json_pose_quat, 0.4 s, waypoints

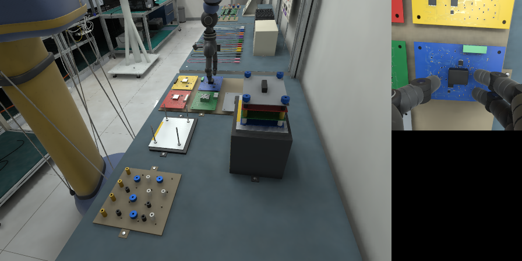R 719 22 63, 0 0 -100, 31 95 0, 48, tips 0 -36 176, 15 35 178, -15 35 178. Base. Camera 570 -1029 538, 3 78 -62, 99 -10 -7
{"arm": {"position": [0.719, 0.022, 0.063], "rotation": [0.001, -0.156, -0.988, 0.002], "gripper": 0.048, "thumb": [0.000, -0.036, 0.176], "index": [0.015, 0.035, 0.178], "middle": [-0.015, 0.035, 0.178]}, "base": [0.000, 0.000, 0.000]}

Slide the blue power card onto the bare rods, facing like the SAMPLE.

{"arm": {"position": [0.718, 0.025, 0.037], "rotation": [0.001, -0.158, -0.988, 0.001], "gripper": 0.049}}
